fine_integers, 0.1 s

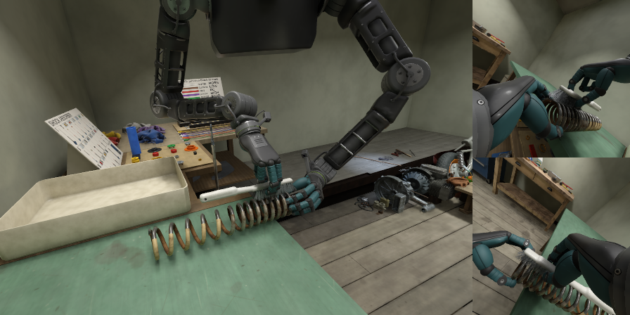R 323 -76 912, 4 1 -100, 96 27 4, 12, tips 17 33 124, 23 60 125, 7 59 125, -10 43 56. L 308 -26 862, 22 -95 -22, -95 -15 -29, 56, tips 15 -11 124, 22 -79 125, 4 -84 125, -13 -80 121. Base. Camera 810 -206 1182, -93 11 -35, 14 99 -7
32253,-7587,91161,18855,24808,547,1158,1716,3278,12382,2315,5975,12546,663,5897,12468,-1008,4273,5556,30795,-2592,86153,14063,-15062,14292,5591,1496,-1096,12439,2151,-7931,12544,398,-8443,12497,-1307,-8020,12129,0,0,0

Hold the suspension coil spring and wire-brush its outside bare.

32744,-8984,91712,18867,24806,465,0,1812,5429,11581,2123,4671,12050,563,5102,12171,-1005,4229,5561,30753,-2496,86118,14071,-15070,14270,4100,1559,-2849,12245,2082,-7201,12452,426,-7628,12352,-1264,-7820,12120,0,-3,-3
